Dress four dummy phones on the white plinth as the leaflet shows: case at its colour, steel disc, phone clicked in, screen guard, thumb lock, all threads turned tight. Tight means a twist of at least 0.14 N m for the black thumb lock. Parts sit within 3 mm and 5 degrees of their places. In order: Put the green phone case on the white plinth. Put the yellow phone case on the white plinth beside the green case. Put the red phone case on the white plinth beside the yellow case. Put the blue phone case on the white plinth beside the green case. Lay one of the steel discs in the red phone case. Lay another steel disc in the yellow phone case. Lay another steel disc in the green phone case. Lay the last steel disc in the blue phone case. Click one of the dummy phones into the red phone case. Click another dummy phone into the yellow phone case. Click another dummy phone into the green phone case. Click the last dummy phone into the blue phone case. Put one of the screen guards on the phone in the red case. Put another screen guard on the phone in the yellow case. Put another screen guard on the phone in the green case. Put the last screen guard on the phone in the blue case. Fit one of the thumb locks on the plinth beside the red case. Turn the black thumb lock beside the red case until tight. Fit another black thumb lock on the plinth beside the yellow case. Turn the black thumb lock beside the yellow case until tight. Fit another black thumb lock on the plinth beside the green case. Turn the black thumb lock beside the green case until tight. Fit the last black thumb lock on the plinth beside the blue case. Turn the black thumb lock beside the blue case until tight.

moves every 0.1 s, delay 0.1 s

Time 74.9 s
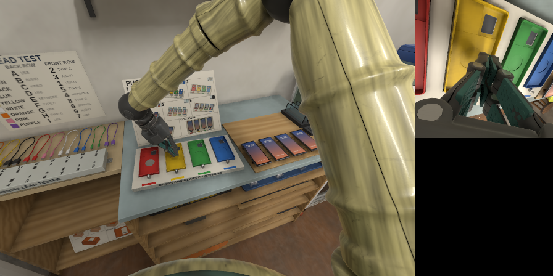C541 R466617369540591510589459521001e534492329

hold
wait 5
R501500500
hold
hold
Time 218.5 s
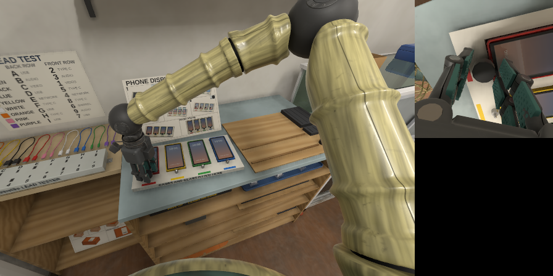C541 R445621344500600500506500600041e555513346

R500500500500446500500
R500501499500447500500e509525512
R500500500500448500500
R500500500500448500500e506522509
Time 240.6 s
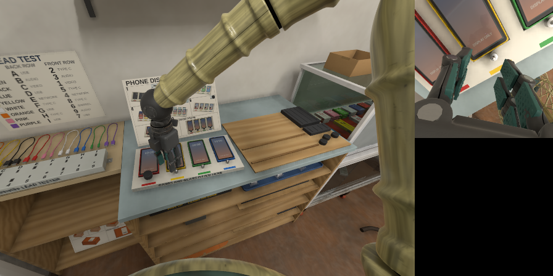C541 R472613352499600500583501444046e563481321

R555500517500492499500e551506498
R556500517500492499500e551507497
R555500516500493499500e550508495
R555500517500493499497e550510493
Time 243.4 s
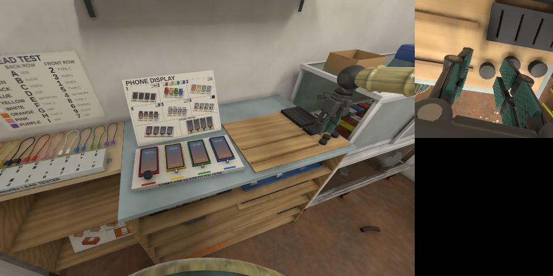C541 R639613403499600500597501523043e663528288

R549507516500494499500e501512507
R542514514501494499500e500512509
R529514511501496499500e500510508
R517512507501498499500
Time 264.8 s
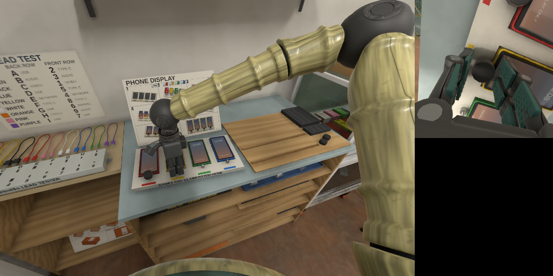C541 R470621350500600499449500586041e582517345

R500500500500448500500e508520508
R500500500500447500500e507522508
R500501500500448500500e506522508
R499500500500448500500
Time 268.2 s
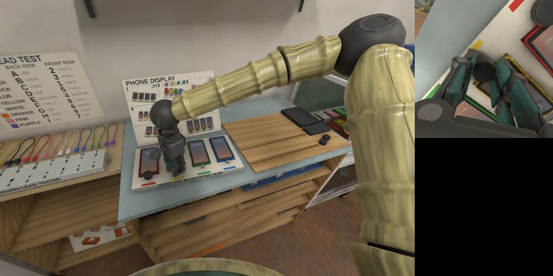C541 R470621350499600499450500587030e581515344

R499499500500555499500
R499499500500555500500e486475488
R499499500500555500500e486476487
R499499500500555500500e483474485
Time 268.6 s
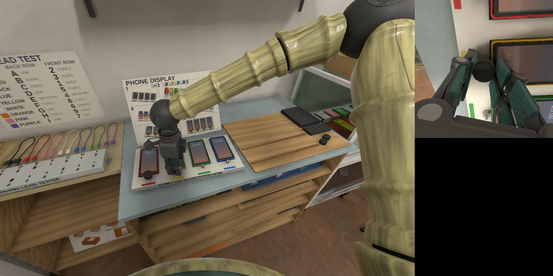C541 R471621350499600499530501596030e576505339

R499499500500555499500e481473484
R499499500500555499500
R499499500500555500500e476471480
R499499500501555500500e475472479
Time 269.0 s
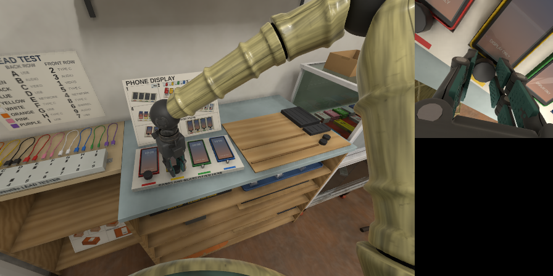C541 R470621350500600499590501543030e567493332

R499499500500555499500
R499499500500555499500e469472474
R499499499501555499500e467474473
R499499499501555499500
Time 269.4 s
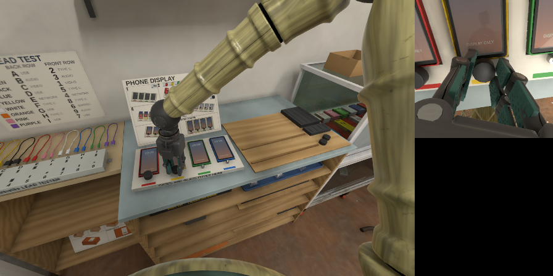C541 R470621350499600499593500463030e555481322

R499499499500554499500
R499499499500555499500e462479471
R499499499500544499500
R499499499500523500500
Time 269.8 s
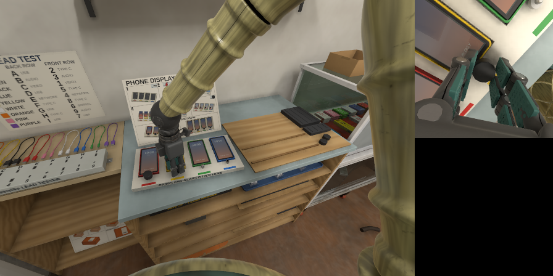C541 R471622350499600499538499407030e540473310

hold
hold
R499499499500499500511
hold
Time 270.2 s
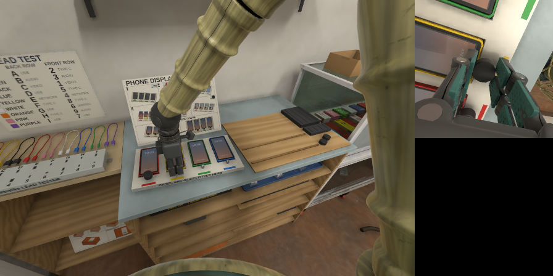C541 R471622350499600499526500403030e538472309

hold
R500499500
R500500500500497500500
R500500500500479500500e515508512
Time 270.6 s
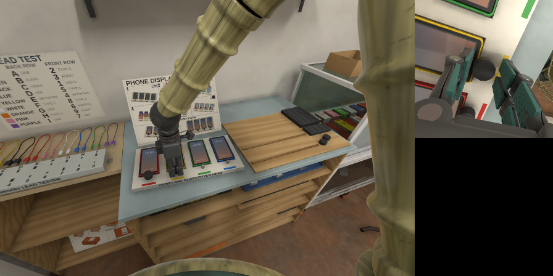C541 R470621350499600499527500404041e539472309

R500500500500458500500
R501500501500447500500e536520529
R501500500500445500500e537523530
R499500500500445500500e535526529
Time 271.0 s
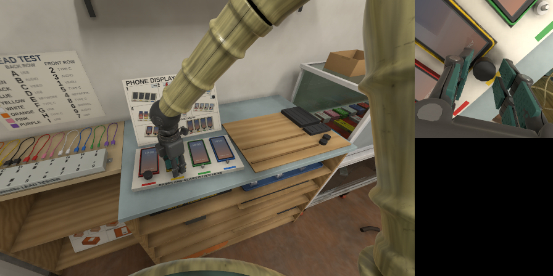C541 R470621350500600499578500437041e553480320

R499501500500446500500e532527527
R500501500500446500500e530528525
R500500500500446500500
R500500500500445500500e526529522
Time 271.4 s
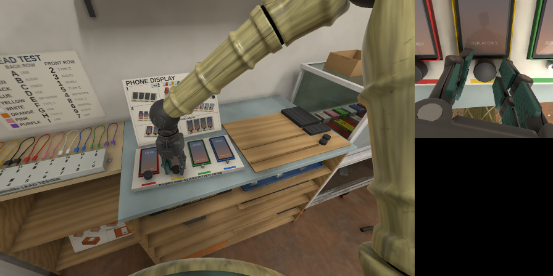C541 R470621350500600499599500514041e566491330

R500500500500445500500
R500501500500445500500e521529519
R500500499500445500500
R500500500500445500500e517528516
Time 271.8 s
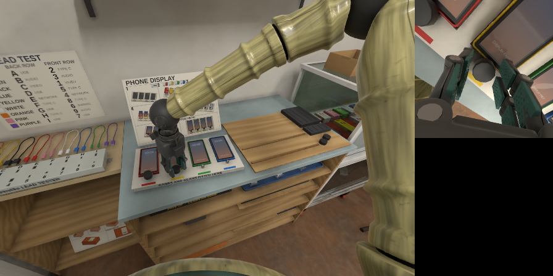C541 R470621350500600499557501582041e575503338

R500500500500446500500
R500501500500446500500e513526513
R499500499500445500500e512525512
R500500500500446500500e511525511
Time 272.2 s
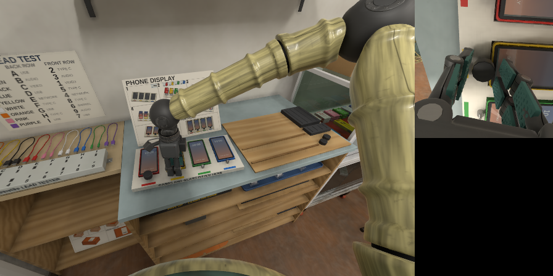C541 R470621350500600499479500598041e581515344

R500500500500447500500
R500501500500448500500e508522509
R499500499500448500500
R500500500500448500500e506520507
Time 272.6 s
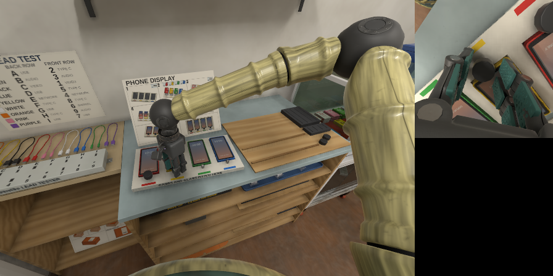C541 R470621350500600499415500553041e585524348

R500500500500447500500
R500501500500447500500e506520507
R500500500500448500500
R500500499500448500500e504518505
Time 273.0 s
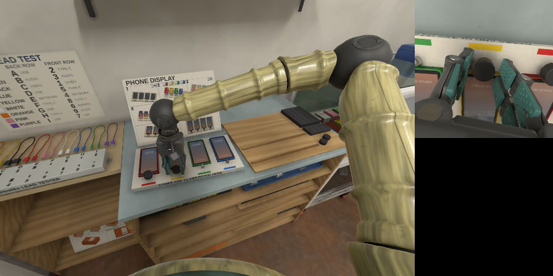C541 R470621350500600499402499478041e587531350

R499500499500448500500
R500500500500448500500e503518505
R500500500500448500500
R500501500500456500500e502512503
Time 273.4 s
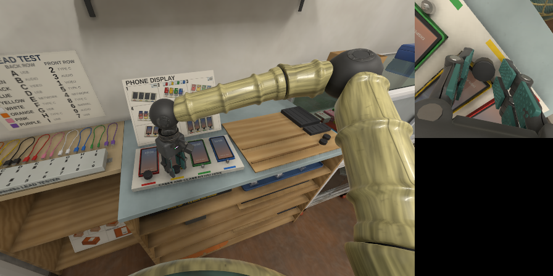C541 R470621350499600500447499415041e589538352

R499500500500476500500
hold
hold
R500500499500500500484
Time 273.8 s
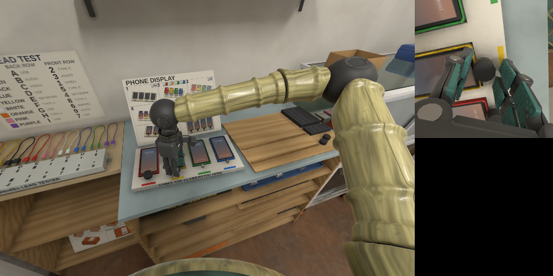C541 R470621350499600500475499403041e589540353

hold
hold
hold
hold
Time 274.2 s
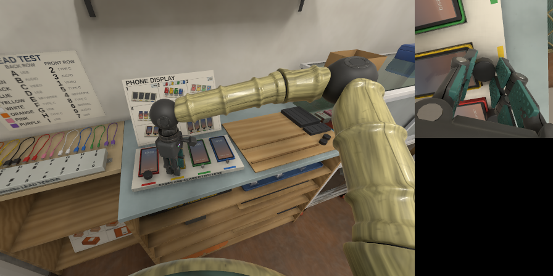C541 R470621350499600500475499403030e589540353

hold
R500500500500522500500e498496499
R500500500500545500500e497488497
R500500500500553499500e496486497
R500500499500553499500
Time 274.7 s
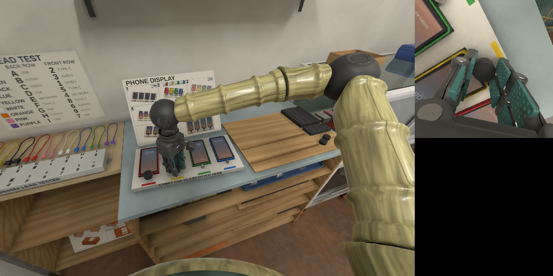C541 R470621350500600499430499428030e588536352

R500500499500553500500e496484495
R500500499500553500500e496485495
R500500499500553500500e495484495
R499500499500553500500e494482494
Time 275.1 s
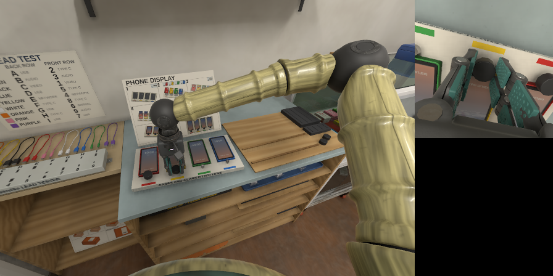C541 R470621350499600499400499500030e586529350

R499500499500553500500e493482494
R499500499500553500500
R499500499500553500500e492478492
R499500499500554499500e491481493
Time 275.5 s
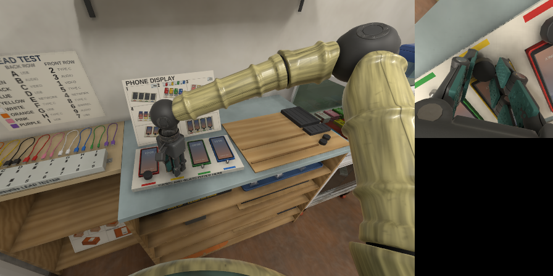C541 R470621350499600499430500571030e584520346

R499499499500554499500
R499499500500553500500e489478490
R499499500500553500500e489479490
R499499500500553500500
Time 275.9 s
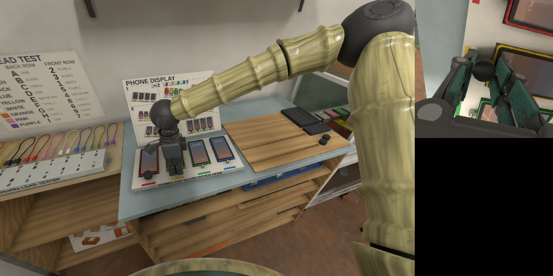C541 R470621350500600499502501600030e579511343

R499499500500553500500e485475487
R499499500500553499500e485476487
R499499500500553500500
R499499500500554500500e481473483
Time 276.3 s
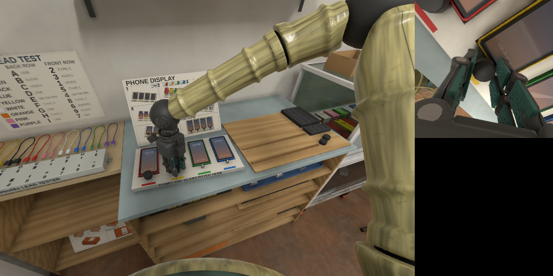C541 R470621350499600499573501569030e573500336

R499499500500553499500e479474483
R499499500500553500500e477473480
R499499500500553500500e474472478
R499499500501551499500e473474478
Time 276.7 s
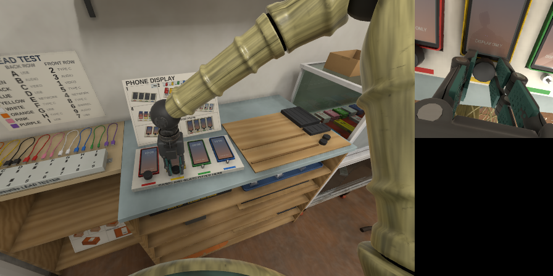C541 R470621350499600499600501496030e563489328

R499499500501542499500
R499499500500532500500
R499499500500528500500
R499499500500525500500e484488487
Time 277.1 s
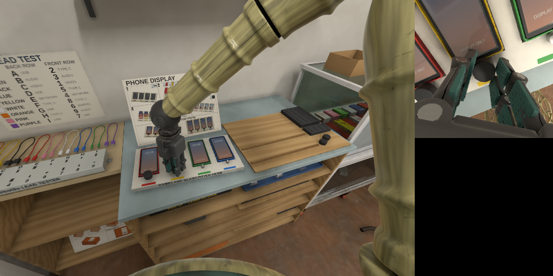C541 R470621350499600499584500445030e554481321

R499499500500516500500
hold
R499499500500502500500
hold
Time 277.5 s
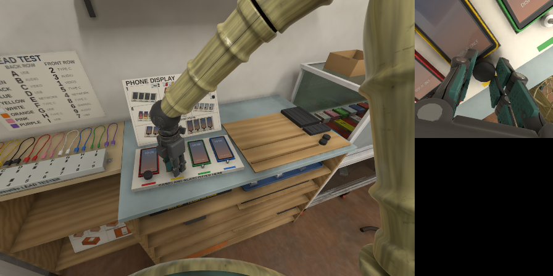C541 R470621350500600499575500434030e551479319

R499499500500501500516
hold
hold
hold
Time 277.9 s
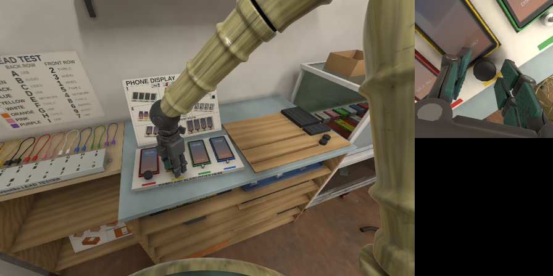C541 R470621350500600499575500433046e551479319

hold
hold
R502491500e508498498
R506482501500499500500e516495494
R522480506e529494492
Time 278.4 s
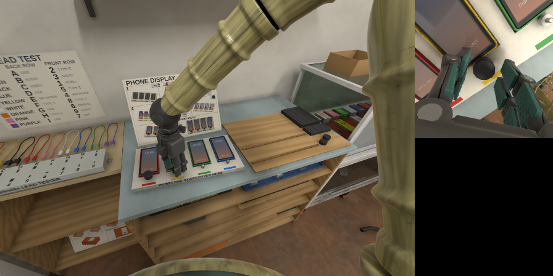C541 R472617350500600499575500434046e555478318

R539484510500498500500e541495493
R550491514500498500500e548498494
R554497515500498500500e548502495
R555500515500498499500e547504494
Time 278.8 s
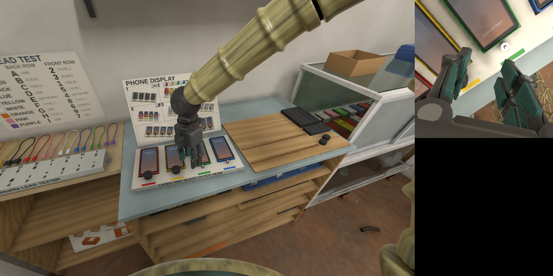C541 R491613356499600499577500436046e574477315

R555500515500498499500e546505492
R556500515500498499500e546506491
R556500515500498499497e545507490
R555500516e544508488
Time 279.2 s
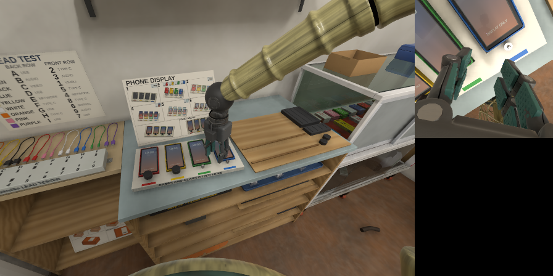C541 R515613362499600499579500438045e595480311

R555500516500498499500e543510487
R555499515500498499500e542511486
R555499515500498499500e540511485
R555500516500498499500e538512485
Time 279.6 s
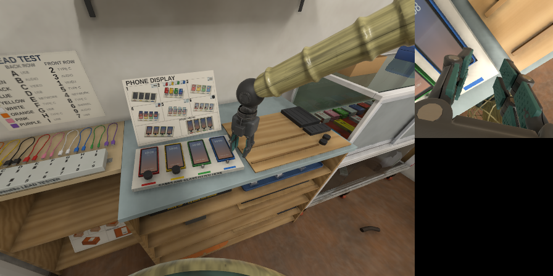C541 R539613369499600499580500441043e614485305

R555500516500498499500e537513484
R555500516501498499500e536514484
R555499516501498499500e534515484
R555499516500498499500e531515484
